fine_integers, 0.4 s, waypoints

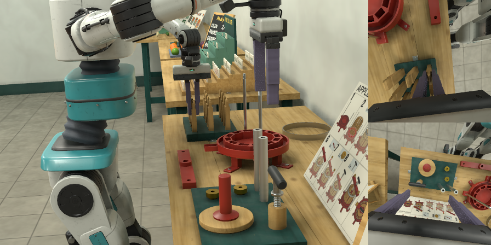R 450 -400 303, 0 0 -100, -1 100 0, 128. L 320 278 102, 0 0 -100, -100 -1 0, 15. Base. Camera 229 -1552 554, 3 97 -26, 100 -4 -5
44978,-39997,30293,-148,31396,43,12800,31971,27788,10196,-22362,22061,-3,1482,0,0,0

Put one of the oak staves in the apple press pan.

44979,-39999,30291,-146,31396,44,12800,32731,26389,14026,-23086,21308,-9,5,-23,-1,1
